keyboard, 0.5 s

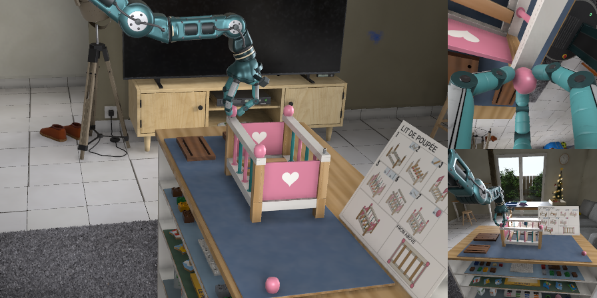R 50 586 1812, -24 97 -2, -97 -24 -8, 26, tips 0 -20 151, 20 12 151, -18 10 151. Base. Camera 795, 1 36 93, 100 -4 0

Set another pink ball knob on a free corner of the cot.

> a2 s1 e35 x15 thumb 0 -1 1 index 1 1 0 middle -1 0 0
